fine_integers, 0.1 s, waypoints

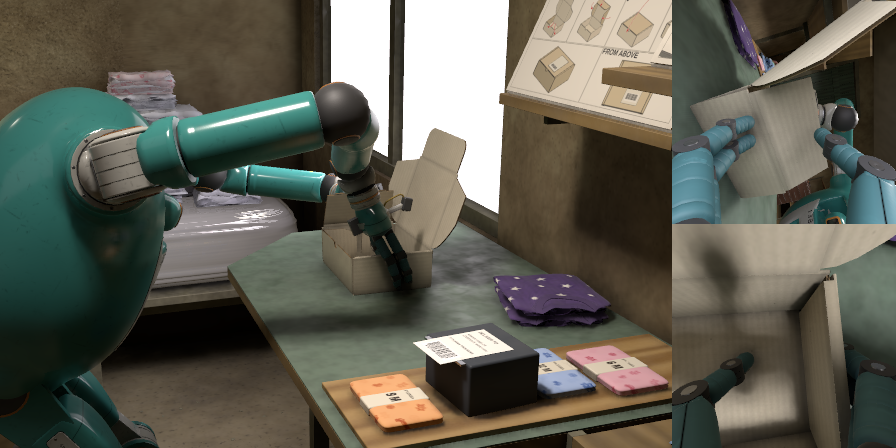R 575 -94 24, 35 -12 -93, -8 -99 10, 67, tips 0 -42 145, 12 42 147, -12 42 147. L 588 103 97, -4 -100 4, -31 5 95, 65, tips 0 42 146, 12 -40 146, -12 -39 147. Base. Camera -38 -1553 571, 31 91 -27, 95 -32 0
57460,-9437,2362,29763,-875,5385,6721,0,-4193,14472,1152,4239,14657,-1152,4236,14652,58813,10274,9728,15143,-2767,2213,6466,0,4213,14569,1152,-3986,14619,-1152,-3940,14660,0,0,0

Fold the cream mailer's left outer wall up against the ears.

57270,-9551,1184,29549,-723,5124,6791,0,-4584,14574,1152,4009,14654,-1151,3907,14649,58876,9510,9627,16959,-2611,2476,5046,0,3389,14418,1151,-2872,14519,-1152,-2918,14563,28,-71,-4
